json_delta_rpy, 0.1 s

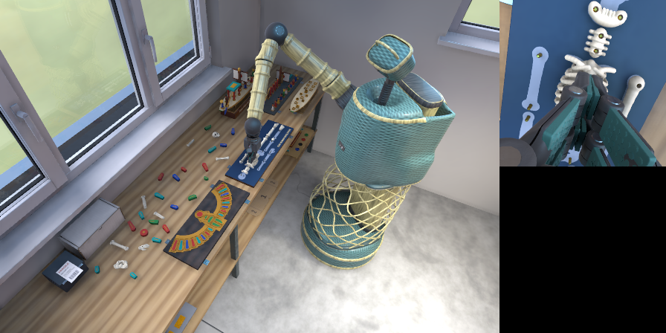R 632 -165 47, 1 0 -100, 72 -70 0, 0. Base. Camera 995 1053 1348, -19 -65 -73, -96 27 1

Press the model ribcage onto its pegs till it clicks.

{"arm": {"position": {"x": 0.0, "y": 0.0, "z": -3.4}}}
